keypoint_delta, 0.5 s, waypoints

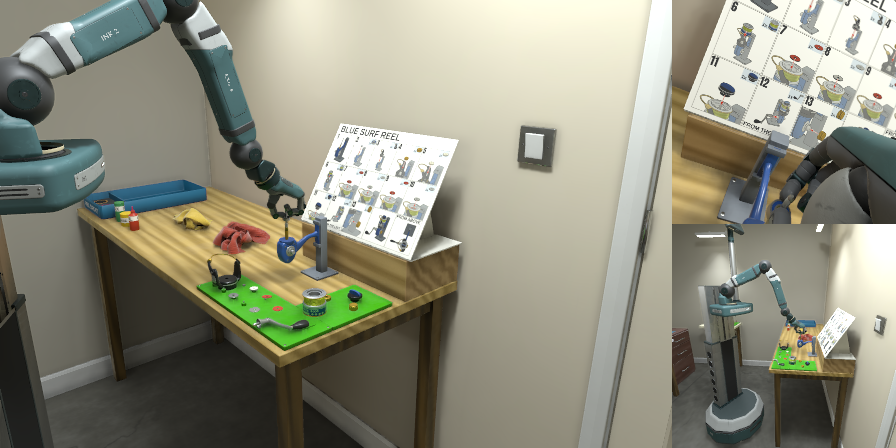R -131 408 1323, -10 96 25, 92 -1 40, 1, tips 18 35 105, 18 59 107, 6 43 75. Base. Camera 1391, 0 30 95, 100 0 0

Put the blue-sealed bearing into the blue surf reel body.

R500534495494497512503497513t500497503i499502502m500500499 B500500500
